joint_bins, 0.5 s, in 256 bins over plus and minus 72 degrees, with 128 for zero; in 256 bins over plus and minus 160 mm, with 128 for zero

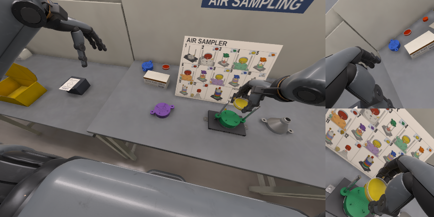R joints 74 111 -64 134 -98 60 -129, 442 -241 164, 0 -1 -100, 100 -3 0, 51, tips 16 14 123, 27 82 125, 6 81 124, -14 43 57. L joints 6 82 27 130 81 -92 37, 470 358 277, 0 0 -100, -100 1 0, 96, tips 17 13 122, 29 -106 123, 6 -107 125, -18 -107 121. Torso joints 632. Base. Camera 120 14 497, 57 12 -81, 20 -98 0

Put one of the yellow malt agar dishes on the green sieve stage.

116 122 121 130 107 118 140 96 128 128 128 128 128 128 128 128 128 128 128 128 128 128 128 128 128 128 128 255 128 128 128 128 128 128 128 128 128 128 128 128 128 128 128 128
